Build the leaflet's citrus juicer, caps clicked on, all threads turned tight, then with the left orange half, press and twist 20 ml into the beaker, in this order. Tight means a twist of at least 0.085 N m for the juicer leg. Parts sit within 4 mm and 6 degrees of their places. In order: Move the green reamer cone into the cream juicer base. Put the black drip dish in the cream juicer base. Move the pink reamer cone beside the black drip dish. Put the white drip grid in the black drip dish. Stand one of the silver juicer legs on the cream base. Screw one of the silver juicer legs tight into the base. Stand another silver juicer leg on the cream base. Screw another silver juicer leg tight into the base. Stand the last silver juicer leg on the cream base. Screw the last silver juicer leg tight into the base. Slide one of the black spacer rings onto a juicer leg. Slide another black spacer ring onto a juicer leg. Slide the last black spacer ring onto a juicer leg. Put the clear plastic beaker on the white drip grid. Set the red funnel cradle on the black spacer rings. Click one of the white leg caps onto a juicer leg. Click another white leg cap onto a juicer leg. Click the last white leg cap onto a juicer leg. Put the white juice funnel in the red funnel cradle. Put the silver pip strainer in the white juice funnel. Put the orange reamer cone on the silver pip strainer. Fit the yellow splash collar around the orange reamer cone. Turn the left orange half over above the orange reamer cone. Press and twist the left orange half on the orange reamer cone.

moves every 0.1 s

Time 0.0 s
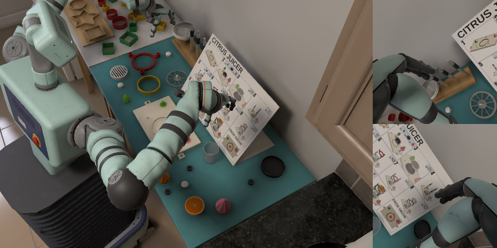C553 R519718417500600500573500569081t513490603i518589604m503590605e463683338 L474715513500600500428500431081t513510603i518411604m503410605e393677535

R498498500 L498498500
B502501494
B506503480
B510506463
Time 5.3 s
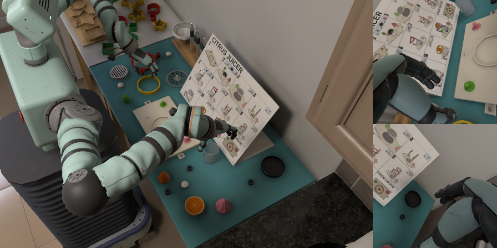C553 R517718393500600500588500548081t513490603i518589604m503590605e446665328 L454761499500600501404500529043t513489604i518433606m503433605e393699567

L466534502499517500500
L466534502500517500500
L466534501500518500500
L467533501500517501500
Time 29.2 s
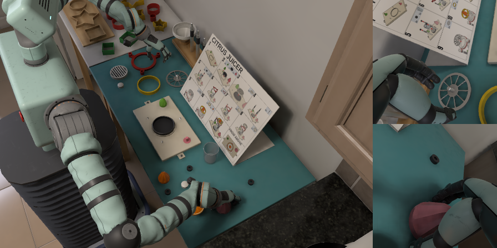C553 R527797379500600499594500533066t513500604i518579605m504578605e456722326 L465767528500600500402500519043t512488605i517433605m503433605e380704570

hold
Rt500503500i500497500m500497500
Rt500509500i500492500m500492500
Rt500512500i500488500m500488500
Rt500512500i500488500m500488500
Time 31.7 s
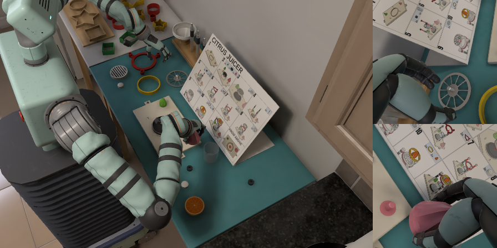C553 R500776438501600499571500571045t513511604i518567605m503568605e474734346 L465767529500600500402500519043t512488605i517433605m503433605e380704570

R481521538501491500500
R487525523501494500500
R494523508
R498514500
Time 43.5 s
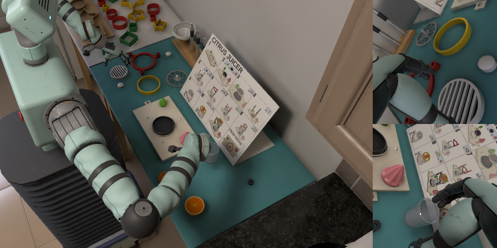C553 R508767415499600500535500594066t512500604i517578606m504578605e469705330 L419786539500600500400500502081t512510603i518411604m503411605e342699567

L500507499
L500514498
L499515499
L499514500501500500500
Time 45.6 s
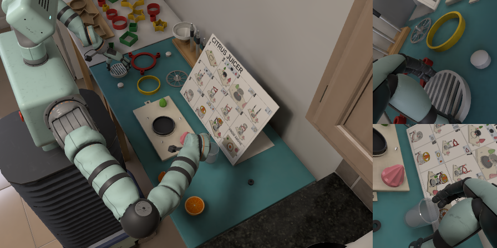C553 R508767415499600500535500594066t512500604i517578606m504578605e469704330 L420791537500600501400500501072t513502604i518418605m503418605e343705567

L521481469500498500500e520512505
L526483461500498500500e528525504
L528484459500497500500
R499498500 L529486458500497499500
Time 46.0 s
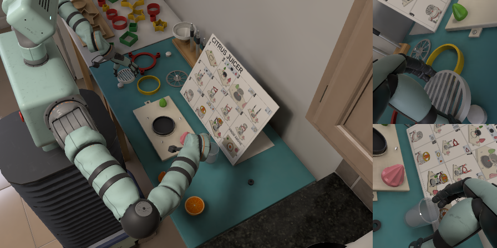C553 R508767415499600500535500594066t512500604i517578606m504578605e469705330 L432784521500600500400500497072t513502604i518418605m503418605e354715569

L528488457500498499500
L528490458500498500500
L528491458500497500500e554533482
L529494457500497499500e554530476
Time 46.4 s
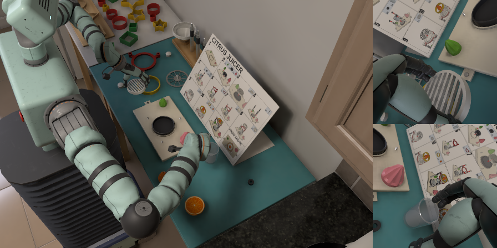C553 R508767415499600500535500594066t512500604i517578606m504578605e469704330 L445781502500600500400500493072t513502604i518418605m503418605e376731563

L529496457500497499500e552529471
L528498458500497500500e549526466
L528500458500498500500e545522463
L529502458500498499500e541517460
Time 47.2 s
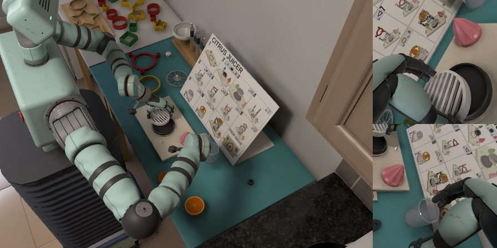C553 R508767415499600500535500594066t512500604i517578606m504578605e469704330 L470784465499600501401500485072t513502604i518418605m503418605e413748530

L511510483499499499500e510503482
L505506493499499499500e503501492
L500501499
hold
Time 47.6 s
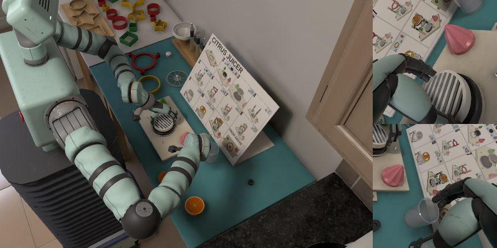C553 R508767415499600500535500594066t512500604i517578606m504578605e469704330 L472787462500600500401500484072t513502604i518418605m503418605e415748525

hold
hold
hold
L499500501
L499501501501500501500
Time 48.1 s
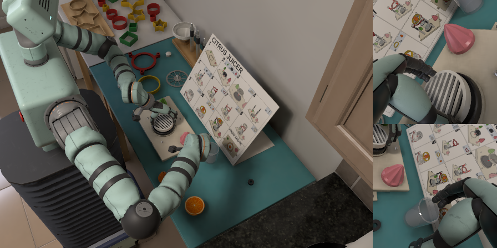C553 R508767415499600500535500594066t512500604i517578606m504578605e469704330 L472787462500600501401500484072t513502604i518418605m503418605e415748525

L498502501
L498503500
L499505500
L499505500
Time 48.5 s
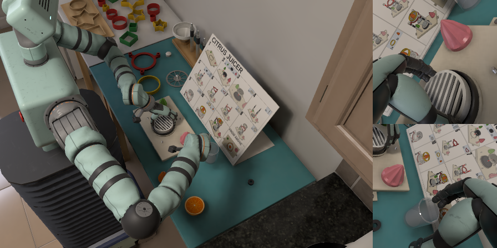C553 R508767415499600500535500594066t512500604i517578606m504578605e469704330 L472790462499600501401499484072t513502604i518418605m503418605e415749525

L499503501
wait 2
Lt501486501i499509501m500504500
Lt500495500i500503500m500502500
Lt500501500i500499500m500499500
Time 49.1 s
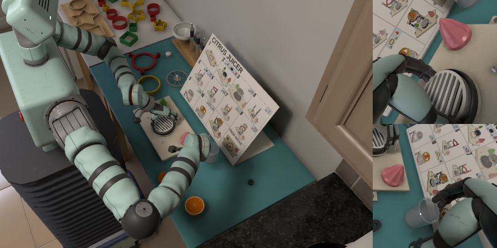C553 R508767415499600500535500594066t512500604i517578606m504578605e469704330 L472790462499600501401500484073t513503604i518418605m504418605e414749525

Lt500501500i500499500m500499500
L498499500t500501500i500498500m500498500
Lt500502500i500498500m500497500
L499499500t500505500i500496500m500494501
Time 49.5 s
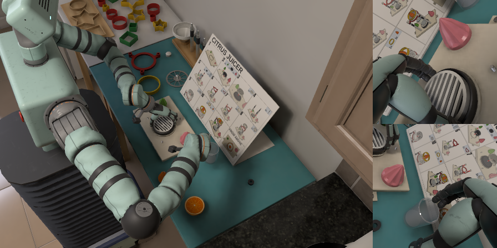C553 R508767415499600500535500594066t512500604i517578606m504578605e469704330 L472790462499600501401499484077t512505604i518416605m504416605e414749525

Lt500505499i500494499m500493500
Lm500494500
Li500499500m500499500
R499498499 L499497501t500496501i500503501m500504500
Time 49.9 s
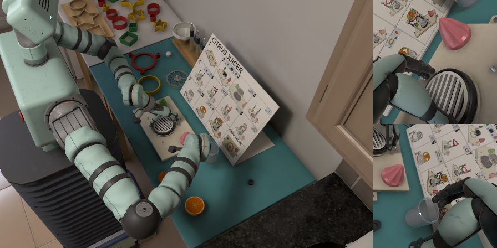C553 R508767415499600500535500594066t512500604i517578606m504578605e469704330 L472791462499600501401499484081t513511603i518410604m503409605e414749525

R501493495 L499489505t500490501i500509501m500510500
R505488489 L500481511t500487501i500513501m500512500
R509483481 L501478524i500513500m500512500
R513478475 L502479537t500492501i500512500m500512500e494484531
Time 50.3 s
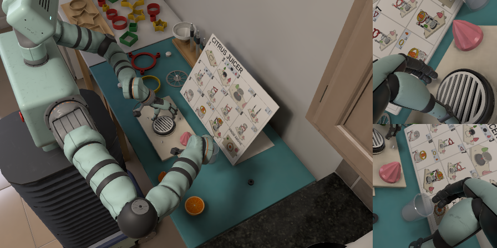C553 R511763410499600500535500594066t512500604i517578606m504578605e467697329 L473784468499600501401499484063t512499606i518424605m504422605e414747529

R514475474e490469497 L503479543i500512500m500512500e492481534
R513476475e491470499 L504479544t500498498i500512500m500512500e489481532
R510481480e493475501 L505479543t500494499i500505500m500511500e488480530
R506486486e496485501 L505479542t500491500i500505500m500505500e487479528
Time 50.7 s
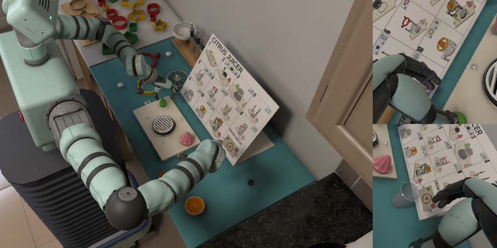C553 R517754399499600500535500594066t512500604i517578606m504578605e463684328 L475776487499600501401499484043t513493605i518437605m504437605e409738544

R503492492e498495500 L507478542t500489500m500504500
Re499498500 L510478541t500498500i500503500m500501500
L513478541t500494499i500507499m500504499
L515478540499500499500t500496500i500501500m500501500
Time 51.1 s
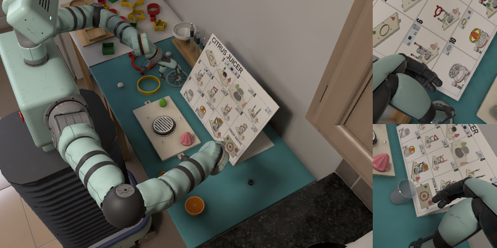C553 R518752397499600500535500594066t512500604i517578606m504578605e462682329 L480767505499600501401499484031t513485605i518442605m504440605e404729554

L517478538t500494499i500502499m500502500
L519478537t500498500i500497500m500499500
L522478535m500499500
L525478534
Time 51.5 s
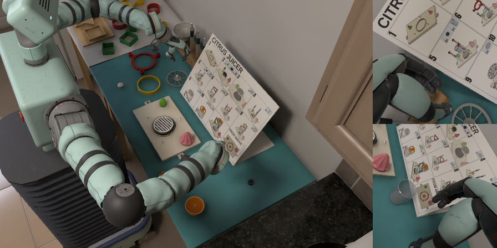C553 R518752398499600500535500594066t512500604i517578606m504578605e462682329 L489757521499600500401499485027t513480604i518441605m504441605e403722558

L527479532
L528479531
L529479530
L530479530
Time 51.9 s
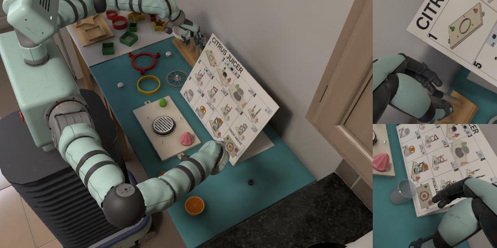C553 R518753398499600500535500594066t512500604i517578606m504578605e462682329 L502749535499600500401499485028t513481604i518440605m504440605e409715556

L530485529
L528492527
L518505518
L507516508
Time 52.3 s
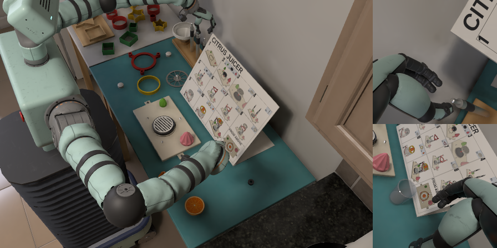C553 R518753398499600500535500594066t512500604i517578606m504578605e462682329 L514746546499600499401499485028t513481604i518440605m504440605e418712550

L500513503
hold
hold
hold
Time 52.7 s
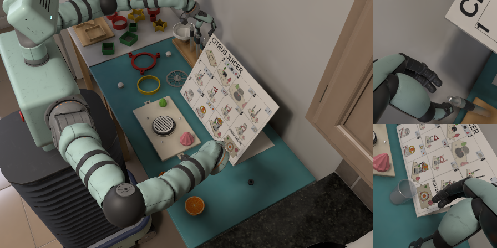C553 R518752398499600500535500594066t512500604i517578606m504578605e462682329 L514749547500600500401500485028t513481604i518440605m504440605e418714550

hold
hold
R497497500
hold
R497497499
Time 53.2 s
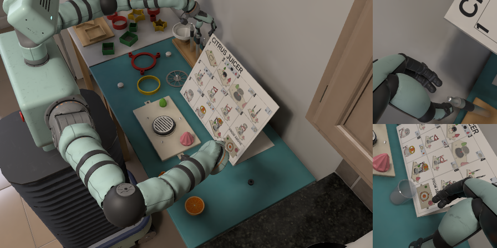C553 R518752398499600500535500594066t512500604i517578606m504578605e462682329 L514750546500600500401500485028t513481604i518440605m504440605e418714550

hold
hold
L499507500
L499516500
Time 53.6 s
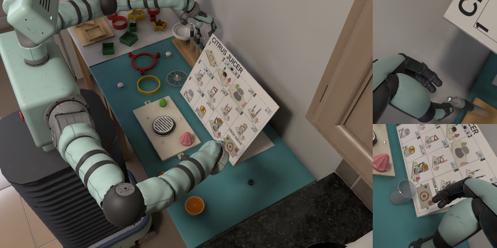C553 R518752398499600500535500594066t512500604i517578606m504578605e462681329 L514751546500600500401500485028t513481604i518440605m504440605e418714549

L498520500500499499500
L498521500
L498519500
L498518499
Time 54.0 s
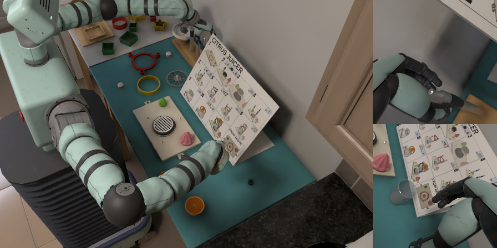C553 R518752398499600500535500594066t512500604i517578606m504578605e462681329 L514760546500600500401500484028t513481604i518440605m504440605e417719548

L499514500
L498511501
L498506500
hold
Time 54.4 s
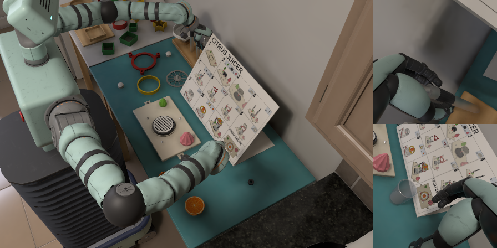C553 R518752398499600500535500594066t512500604i517578606m504578605e462681329 L514766546500600500401500484028t513481604i518440605m504440605e417722547

hold
Lt500498500i500502500m500502500
Lt500492500i500507500m500508500
Lt500496500i500504500m500503500
Lt500495499
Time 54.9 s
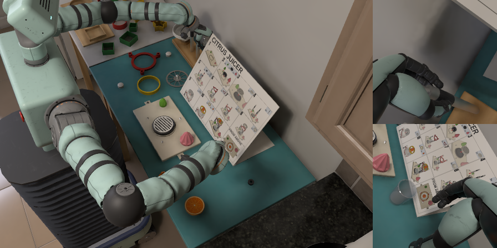C553 R518752398499600500535500594066t512500604i517578606m504578605e462681329 L514766546501600500401501484018t513476604i518445605m504445605e417722547

Lt500499500i500501500m500502500
Lt500497500i500504500m500504500
Lm500504500
Lt500497500i500504500m500504500
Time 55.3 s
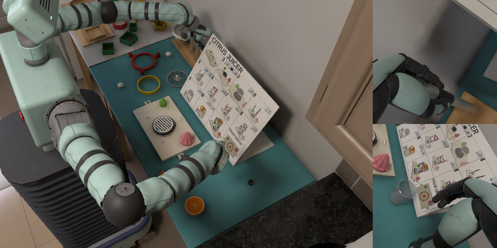C553 R518752398499600500535500594066t512500604i517578606m504578605e462681329 L514766546501600500401501484013t513473604i518448605m504448605e417722547

Lt500497499i500501499m500500499
Lt500493498i500503499m500501499
Lt500494498
L498492500i499504499
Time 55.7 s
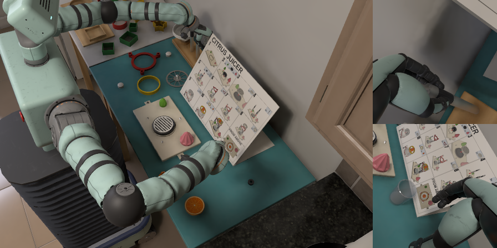C553 R518752398499600500535500594066t512500604i517578606m504578605e462681329 L514766546500600500401501484011t513471604i518448605m504449604e417722547

L498484500t501495499
L498478501t501494498i499505498m500503499
L495476499
L482481490499496500500t501493498i500506498
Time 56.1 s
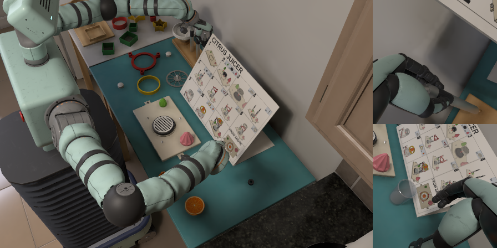C553 R518752398499600500535500594066t512500604i517578606m504578605e462681329 L514758546501600500401501484010t513471604i517449605m503449604e416719549

L466489482499493500500t501491497
L456496477500491501500t501490497i500507498m500503499
L453500475500490501500
L454502472499489501500e478502512
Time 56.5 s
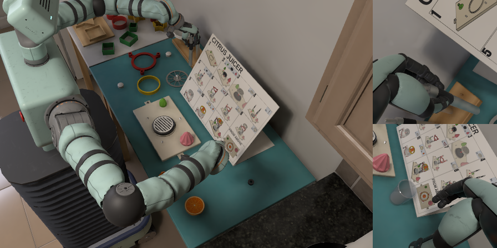C553 R518752398499600500535500594066t512500604i517578606m504578605e462681329 L497756536501600500404501471009t513471604i518449605m503449604e405721557

L456502469499489501500
L461503464500489501500
L467503459500488501500
L477503454499487501500
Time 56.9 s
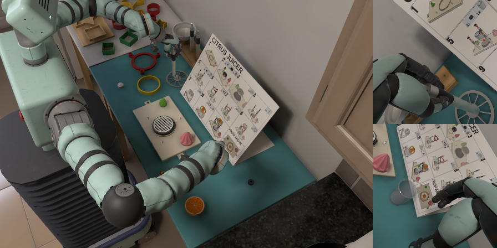C553 R518752398499600500535500594066t512500604i517578606m504578605e462682329 L480757521501600500411501455009t513471604i518449605m503450604e401722558

L486503450499487501500
L496502448500487501500
L505502448500488501500
L513502449500489501500
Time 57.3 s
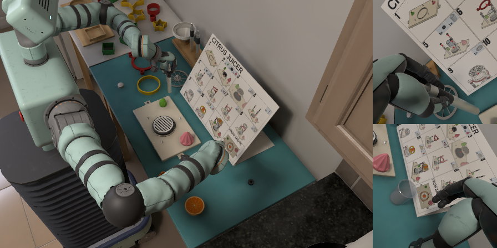C553 R518752398499600500535500594066t512500604i517578606m504578605e462682329 L478759499501600500421500438009t513471604i518449605m503450604e417723546

L517501450500489500500
L518500452500490500500
L517501455500491500500
L513504466499493499500e520492463
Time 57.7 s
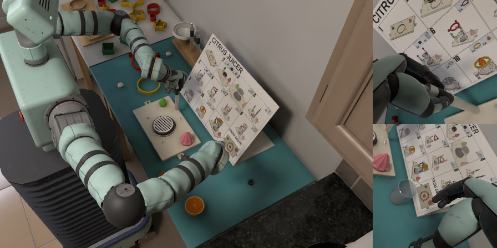C553 R518752397499600500535500594066t512500604i517578606m504578605e462681329 L487761478499600501432500427009t513471604i518449605m503450604e433720525

L507507479499496499500e512492477
L502505491499498499500e506495489
hold
L499498501
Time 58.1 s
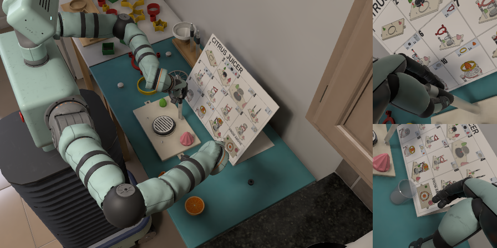C553 R518752398499600500535500594066t512500604i517578606m504578605e462681329 L489763472500600500435500424009t513471604i518449605m503450604e436717519

hold
hold
L499500501
L499502503
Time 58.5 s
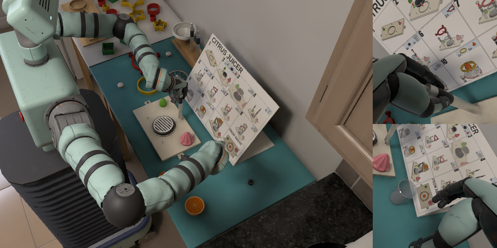C553 R518752397499600500535500594066t512500604i517578606m504578605e462681329 L489764472500600500435500424009t513471604i518449605m503450604e436717519

L498502503
L498502501
L499502500
L499502500
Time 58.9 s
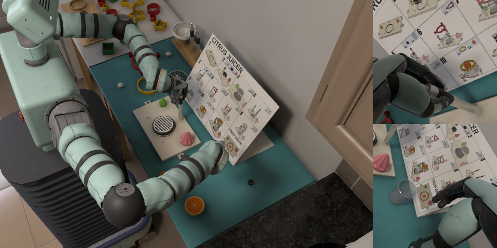C553 R518752398499600500535500594066t512500604i517578606m504578605e462681329 L489765472500600500435500424009t513471604i518449605m503450604e436719519

hold
hold
L498498501
hold
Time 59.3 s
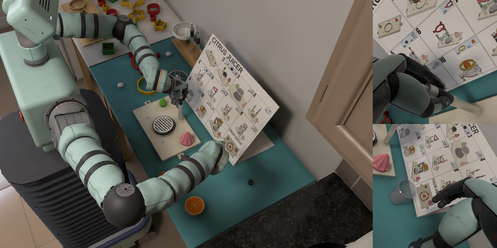C553 R518752398499600500535500594066t512500604i517578606m504578605e462681329 L489766472500600500435500424009t513471604i518449605m503450604e436719519

hold
L498500499
L498501497
L498501498
